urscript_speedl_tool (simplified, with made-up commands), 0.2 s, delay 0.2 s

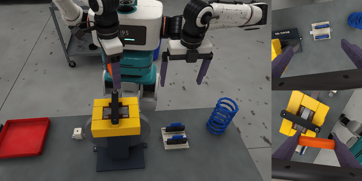R -80 439 479, 0 100 0, -37 0 93, 83. L 169 480 498, 0 100 0, 100 0 8, 128. Base. Camera 1641, 0 73 69, 100 0 0

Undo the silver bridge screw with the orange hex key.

right: speedl(in_tool([0.000, 0.000, 0.000, 0.01, 0.00, -2.02]), a=5)
right: rq_move(110)
left: speedl(in_tool([0.000, 0.000, 0.000, 0.00, 0.00, 0.00]), a=5)
left: rq_move(0)
set_base([0.000, 0.000, 0.00])
